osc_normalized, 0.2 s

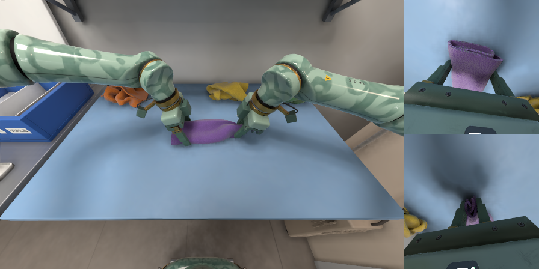R 544 -122 823, 14 26 -95, -99 9 -13, 23. L 547 50 818, 0 -30 -95, 100 0 0, 87. Base. Head 0 50. Camera 241 0 1165, 64 0 -77, 0 -100 0

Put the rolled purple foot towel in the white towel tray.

[0.000, 0.000, 0.000, 0.000, 0.000, 0.000, 0.62, -0.002, 0.000, 0.007, 0.000, 0.000, 0.000, -0.52, 0.000, 0.000, 0.000, 0.000, 0.000]
